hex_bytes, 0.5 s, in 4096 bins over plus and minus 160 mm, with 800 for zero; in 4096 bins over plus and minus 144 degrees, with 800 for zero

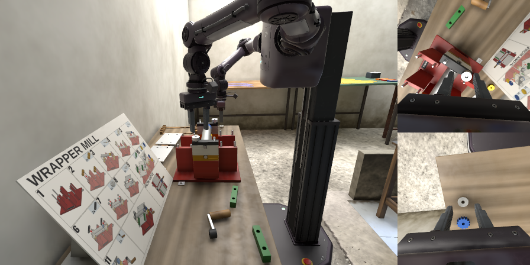R 123 381 1280, 0 100 0, -9 0 -100, 46. L -8 230 689, 0 100 0, -90 0 -43, 40. Base. Camera 440, -1 34 94, 100 4 0

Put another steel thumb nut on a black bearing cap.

8167E69A27FE7FA7F994C800800800800800800A34800800800
